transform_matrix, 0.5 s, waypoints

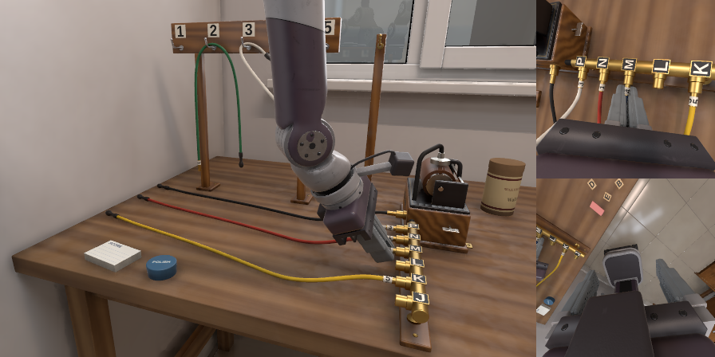R 485 -101 247, 0 0 -100, 0 -100 0, 94. L 534 181 43, 59 -14 -80, -69 -61 -40, 7. Camera 149 -150 307, 46 83 -30, 87 -48 1
right matrix: 1.000 0.001 -0.002 0.485 0.001 -1.000 -0.001 -0.101 -0.002 0.001 -1.000 0.247; gripper: 0.094
left matrix: 0.428 -0.687 0.586 0.534 -0.780 -0.609 -0.144 0.181 0.456 -0.396 -0.797 0.043; gripper: 0.007

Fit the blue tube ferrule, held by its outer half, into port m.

right matrix: 1.000 0.001 -0.001 0.483 0.001 -1.000 -0.001 -0.099 -0.001 0.001 -1.000 0.247
left matrix: 0.429 -0.692 0.581 0.532 -0.782 -0.606 -0.145 0.183 0.453 -0.392 -0.801 0.043; gripper: 0.025
